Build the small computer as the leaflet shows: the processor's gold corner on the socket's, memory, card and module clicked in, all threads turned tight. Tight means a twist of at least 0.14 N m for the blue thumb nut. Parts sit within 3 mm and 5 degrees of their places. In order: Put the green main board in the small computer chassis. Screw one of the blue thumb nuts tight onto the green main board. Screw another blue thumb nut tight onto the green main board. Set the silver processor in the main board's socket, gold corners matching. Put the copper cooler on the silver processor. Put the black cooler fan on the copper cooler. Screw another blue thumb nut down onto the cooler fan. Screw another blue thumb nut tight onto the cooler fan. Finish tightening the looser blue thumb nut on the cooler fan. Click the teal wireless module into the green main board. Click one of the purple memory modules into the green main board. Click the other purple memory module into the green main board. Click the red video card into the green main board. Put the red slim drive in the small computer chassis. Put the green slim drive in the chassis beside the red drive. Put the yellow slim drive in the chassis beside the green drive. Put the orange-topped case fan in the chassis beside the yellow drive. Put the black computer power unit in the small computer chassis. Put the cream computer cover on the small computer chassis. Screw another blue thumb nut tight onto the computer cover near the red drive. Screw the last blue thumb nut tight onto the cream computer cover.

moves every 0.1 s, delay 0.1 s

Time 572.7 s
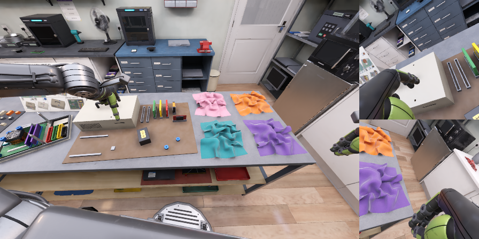C548 R626585292500600500568501574000t514543623i524550625m506551626r490541560l479540555e629561204 L429584343501600504536503407096t515512623i523394624m506394625r490460566l479461560e379516270 E508548

L483497499501492497500e493504489
L481497498501491496500e492506488
L480498497501490495500e490508486
L480499496501490494500e490511485
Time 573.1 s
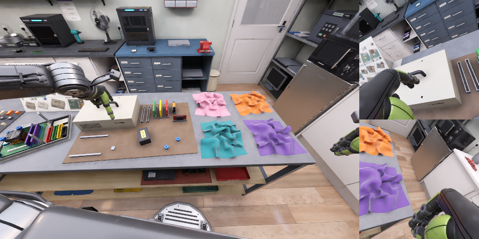C548 R626585292500600500568501574000t514543623i524550625m506551626r490541560l479540555e629561204 L422583342507600506547502412096t515512623i523394624m506394625r490460566l479461560e375519264 E508548

L479501496500489493500e490513485
L480502495500489492500e490515485
L482504495500489491500e490517485
L485507495500489490500e490521486
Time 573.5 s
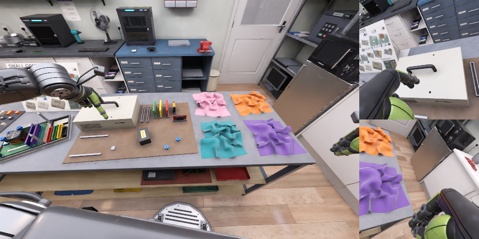C548 R626585292500600500568501574000t514543623i524550625m506551626r490541560l479540555e629561204 L414584341517598509561496421096t515512623i523394624m506394625r490460566l479461560e371526257 E508548

L488509496500489489500e491524488
L493511496499489488500e493525492
L498513497498491488500e494526495
L504513499498492487500e495529498
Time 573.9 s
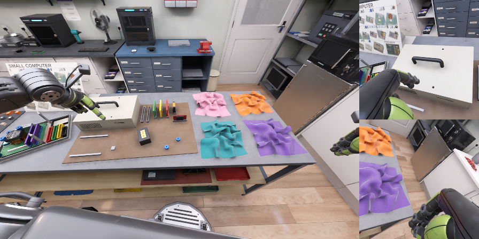C548 R626585292500600500568501574000t514543623i524550625m506551626r490541560l479540555e629561204 L410588339533594512572483432096t515512623i523394624m506394625r490460566l479461560e367537253 E508548

L510513501498493487500e497532503
L516514502497495487500
Re501500500 L522513504497497487500e502530511
L528512506497499487500e504529515
